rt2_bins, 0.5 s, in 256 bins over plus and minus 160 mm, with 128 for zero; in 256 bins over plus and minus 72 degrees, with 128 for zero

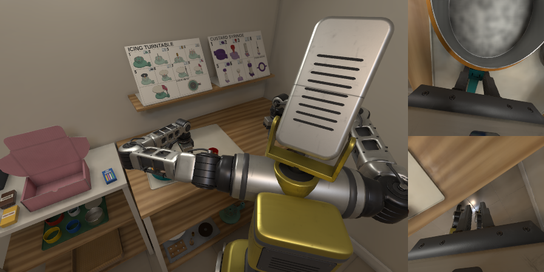R 537 -20 128, 0 0 -100, 37 -93 0, 20. L 383 413 35, 0 0 -100, 79 61 0, 30. Base. Camera -326 133 725, 79 20 -58, 23 -97 -2

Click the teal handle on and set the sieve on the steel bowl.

0 128 128 128 128 128 128 208 128 128 157 128 128 128 255 128 128 128
